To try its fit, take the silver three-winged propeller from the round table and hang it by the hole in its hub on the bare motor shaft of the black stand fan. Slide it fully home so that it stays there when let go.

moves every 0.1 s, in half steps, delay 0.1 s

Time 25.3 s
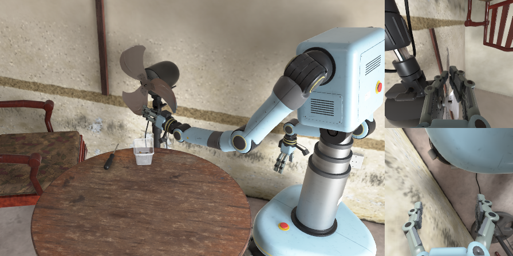C531 R631787651501600500434500425104e686697604 L458711645424489564438483424003e561692560

R500498500 L496496494
L496498492
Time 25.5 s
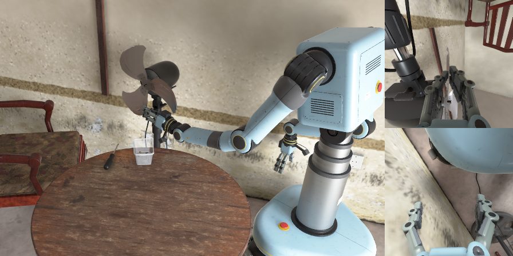C531 R631787651501600500434500425104e686697603 L458711645424489564438485423002e561691560

hold
L496498494
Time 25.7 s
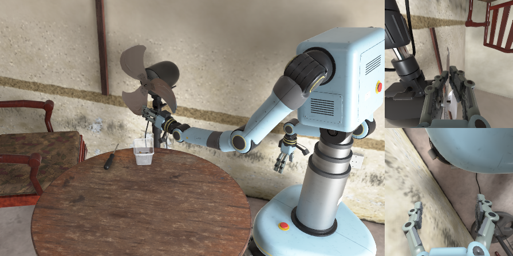C531 R631787651500600500434500425104e686697603 L458711644424489564437485424002e560691560

L496498494500498500524
L500498498
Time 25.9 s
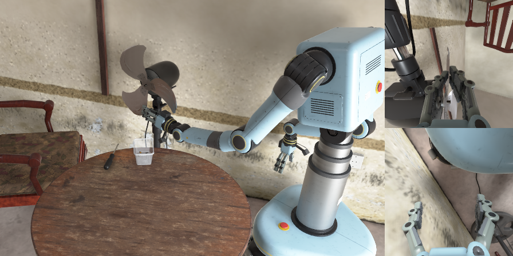C531 R631787651500600500434500425104e686697603 L458711644424489564437485424002e560691560

L506498506
R502500500 L506500508
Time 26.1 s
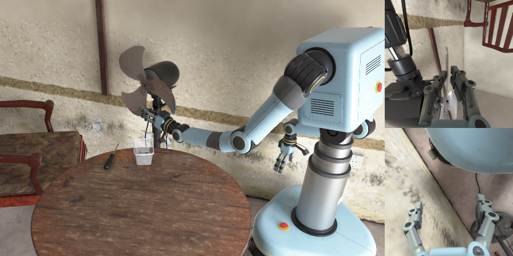C531 R631787651500600500435500424104e685697603 L457711643424489564438485423015e560691560

L504500504
L504506496
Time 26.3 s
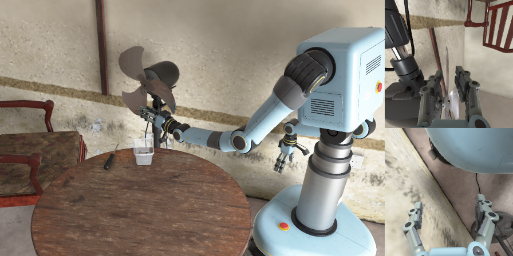C531 R631787651500600500434500425104e686697604 L458711644424489564438485423030e561691560

L506514492498498498500
L510520486496498496500
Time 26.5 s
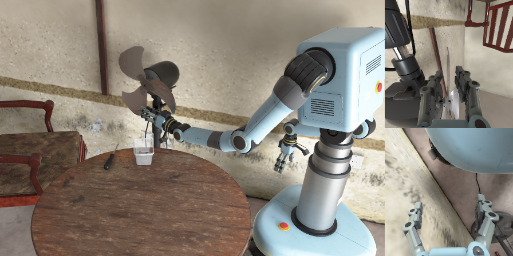C531 R631787651501600500434500425104e686697603 L458712644424489564438485423030e561692560

L519522483494500494500
L527526477494500492500
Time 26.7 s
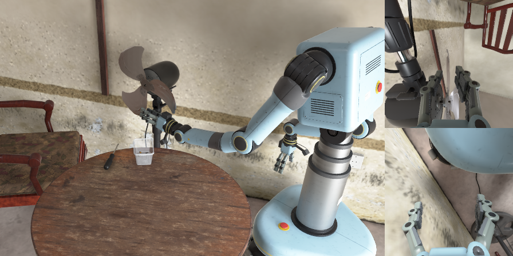C531 R631787651501600500434500425104e686697603 L460714642423492563438484423030e563693558

L533526477494498492500
L537528479494498492500
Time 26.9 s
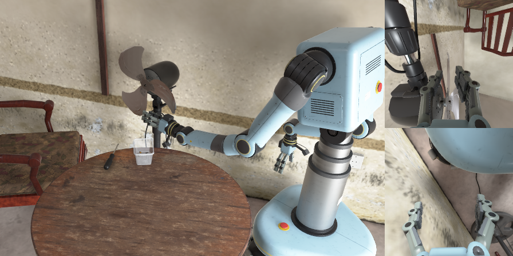C531 R631787651501600500434500425104e686697603 L463717640423496563438485423030e567695555

L539526481494498494500
L536522487494498494500
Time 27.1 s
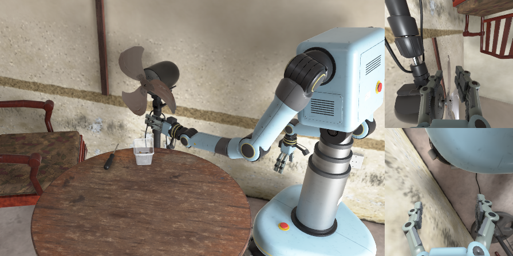C531 R631787651500600500434500425104e686697603 L466719638422499563438485423030e569696554

L534516493496500494500
L524510497498500496500
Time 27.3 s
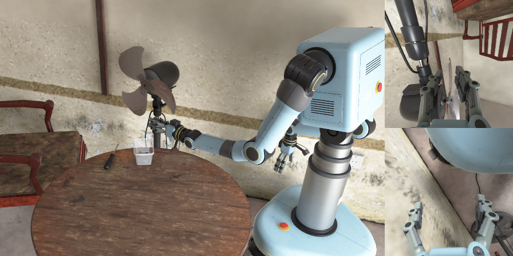C531 R631787651501600500434500425104e686697603 L470722637422502562438484423030e573698552

L514506496
L506502498
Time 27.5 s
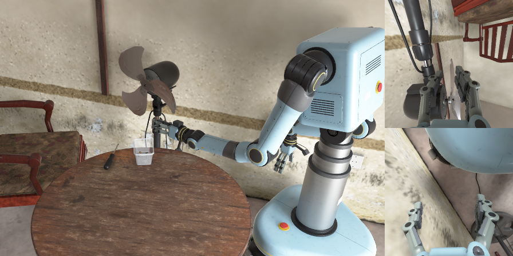C531 R631787651500600500434500425104e686697603 L473723636422504562438485423030e576699551

hold
hold
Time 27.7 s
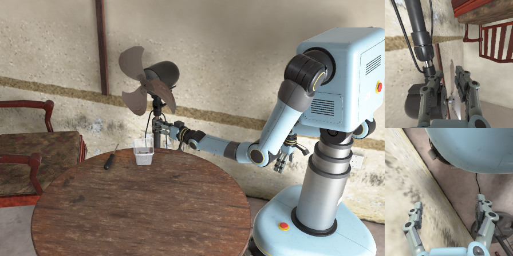C531 R631787651500600500434500425104e686697603 L473724636422504562438485423030e576699551

L488494502500500502500
L474490501500502504500
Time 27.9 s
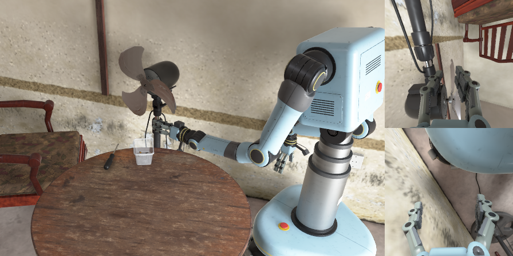C531 R631787651500600500434500425104e686697603 L473724636422504562438485423030e576699551

L462482505504504504500
L458478509506502506500
